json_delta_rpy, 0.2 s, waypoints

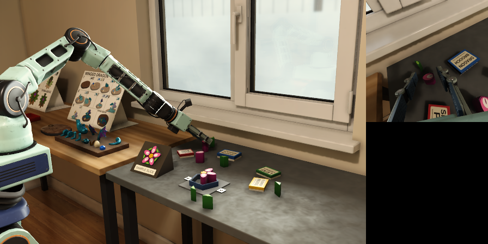R 755 -135 858, 73 -24 -64, -31 -95 0, 56. Base. Camera -398 -1093 1343, 71 66 -27, 67 -74 -4

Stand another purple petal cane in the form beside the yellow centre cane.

{"arm": {"position": {"x": -0.2, "y": -0.4, "z": 0.0}, "rotation": {"roll": -0.1, "pitch": -0.2, "yaw": 0.0}, "grip": 0.12}, "base": {"forward": 0.0, "left": -0.2, "turn_left": 0.0}}
